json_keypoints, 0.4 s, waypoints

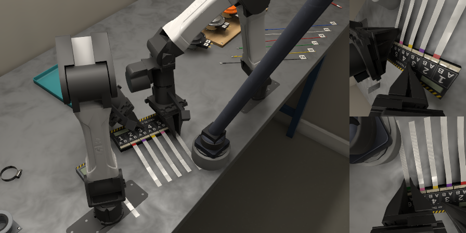R 109 17 19, -21 6 -98, 26 97 0, 10. L 190 73 30, -26 -60 -76, 18 74 -65, 0. Camera -344 552 795, 46 -53 -71, -73 -68 4
{"right": {"points": [134.3, 10.5, 135.6, 104.8, 2.5, 18.6, 112.8, 31.8, 18.5]}, "left": {"points": [221.1, 145.6, 121.1, 192.3, 80.8, 23.8, 188.6, 66.1, 36.8]}}

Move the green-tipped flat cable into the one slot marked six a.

{"right": {"points": [136.8, 10.6, 135.5, 108.8, 4.4, 18.2, 115.7, 29.9, 18.2]}}
